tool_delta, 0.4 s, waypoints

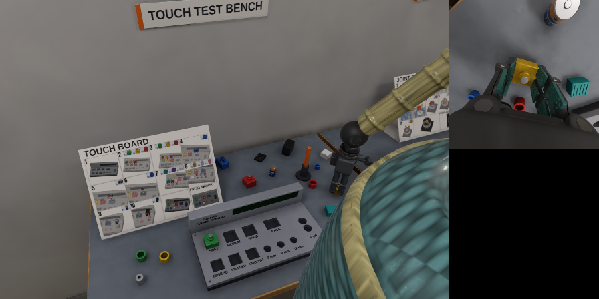R 417 765 771, 0 100 0, -45 0 -89, 39. Base. Camera 799, -1 61 79, 100 1 0

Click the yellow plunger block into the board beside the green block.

R493524460501500504462 B500500500
